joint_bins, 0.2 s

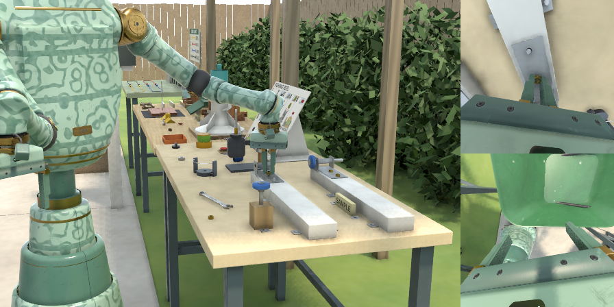R joints 34 -16 35 102 78 158 70, 429 -339 155, 0 0 -100, 0 -100 0, 110. L joints 13 53 -12 81 84 -101 149, 384 514 64, 0 2 -100, -88 -47 0, 12. Torso joints 426. Base. Camera 1473 -839 511, -66 72 -22, 73 68 0

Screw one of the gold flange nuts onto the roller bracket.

128 128 128 128 128 128 128 255 128 127 128 128 127 128 149 17 128 128 128 128
